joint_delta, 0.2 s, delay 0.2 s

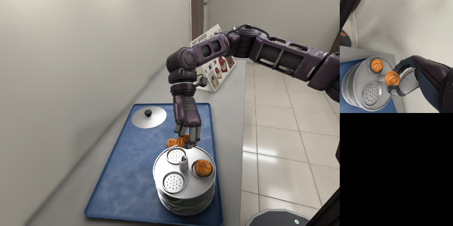R joints 106 45 -99 93 133 -63 -78, 497 -82 203, 27 14 -95, -38 92 3, 34, tips 12 15 104, 20 63 105, 5 62 105, -8 35 48, -18 35 43. Torso joints 610. Base. Camera 486 258 555, 10 -79 -61, -99 -6 -9

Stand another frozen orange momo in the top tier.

R455345524332530443400485t500509498i500496499m500496499r500500500l500500500 B500500500
